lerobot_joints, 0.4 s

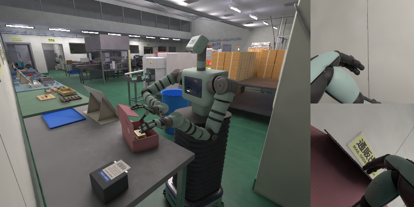R joints 63 30 -84 111 1 -120 138, 510 -21 176, 89 0 -46, 46 0 89, 81, tips 13 -12 102, 17 89 103, 3 92 105. L joints 18 1 3 113 -21 -43 81, 585 255 214, 91 -17 -39, -39 -69 -61, 66, tips 13 0 104, 18 -79 105, 3 -78 105. Torso joints 290. Base. Camera 807 837 545, -43 -85 -31, -89 45 -1
{"right_j1.pos": 62.9, "right_j2.pos": 30.3, "right_j3.pos": -84.5, "right_j4.pos": 111.3, "right_j5.pos": 1.1, "right_j6.pos": -119.7, "right_j7.pos": 137.9, "right_grip.pos": 100, "right_thumb_x.pos": 12.5, "right_thumb_y.pos": -12.3, "right_thumb_z.pos": 102.4, "right_index_x.pos": 17.3, "right_index_y.pos": 89.2, "right_index_z.pos": 103.4, "right_middle_x.pos": 3.4, "right_middle_y.pos": 91.7, "right_middle_z.pos": 104.5, "left_j1.pos": 18.2, "left_j2.pos": 1.0, "left_j3.pos": 2.7, "left_j4.pos": 113.1, "left_j5.pos": -20.8, "left_j6.pos": -43.1, "left_j7.pos": 80.9, "left_grip.pos": 82, "left_thumb_x.pos": 12.6, "left_thumb_y.pos": 0.0, "left_thumb_z.pos": 104.2, "left_index_x.pos": 17.8, "left_index_y.pos": -78.7, "left_index_z.pos": 105.2, "left_middle_x.pos": 3.3, "left_middle_y.pos": -78.5, "left_middle_z.pos": 105.2, "t1.pos": 290.3, "forward.pos": 0.0, "left.pos": 0.0, "turn_left.pos": 0.0}

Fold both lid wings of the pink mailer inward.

{"right_j1.pos": 68.2, "right_j2.pos": 36.2, "right_j3.pos": -80.9, "right_j4.pos": 118.1, "right_j5.pos": 3.7, "right_j6.pos": -121.3, "right_j7.pos": 136.1, "right_grip.pos": 100, "right_thumb_x.pos": 12.7, "right_thumb_y.pos": -12.6, "right_thumb_z.pos": 102.2, "right_index_x.pos": 17.7, "right_index_y.pos": 90.5, "right_index_z.pos": 103.9, "right_middle_x.pos": 3.4, "right_middle_y.pos": 90.7, "right_middle_z.pos": 104.5, "left_j1.pos": 18.2, "left_j2.pos": 1.0, "left_j3.pos": 2.7, "left_j4.pos": 113.3, "left_j5.pos": -20.8, "left_j6.pos": -43.2, "left_j7.pos": 80.8, "left_grip.pos": 82, "left_thumb_x.pos": 12.6, "left_thumb_y.pos": -0.1, "left_thumb_z.pos": 104.2, "left_index_x.pos": 17.8, "left_index_y.pos": -79.0, "left_index_z.pos": 105.1, "left_middle_x.pos": 3.3, "left_middle_y.pos": -79.1, "left_middle_z.pos": 105.1, "t1.pos": 289.9, "forward.pos": 0.0, "left.pos": 0.1, "turn_left.pos": 0.0}
